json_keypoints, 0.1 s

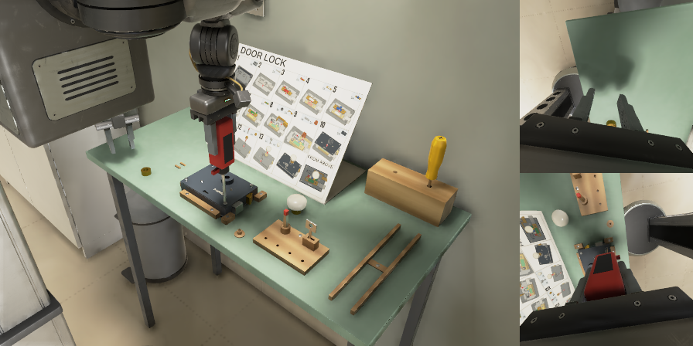R 342 -67 194, 0 -1 -100, -100 -4 0, 42. L 316 314 45, 0 0 -100, 94 -34 0, 41. Base. Camera -173 -649 659, 60 56 -57, 68 -74 0
{"right": {"points": [341.4, -65.9, 314.5, 372.6, -65.4, 194.5, 310.8, -67.8, 194.4]}, "left": {"points": [315.3, 313.6, 165.3, 344.6, 303.2, 45.4, 286.9, 324.0, 45.2]}, "base": [0.0, 0.0, 0.000]}

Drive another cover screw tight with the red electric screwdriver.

{"right": {"points": [340.0, -67.2, 315.4, 366.9, -65.1, 195.6, 315.2, -69.3, 195.1]}, "left": {"points": [315.8, 313.5, 165.3, 345.0, 303.1, 45.4, 287.3, 323.9, 45.3]}, "base": [-0.1, 0.0, 0.000]}
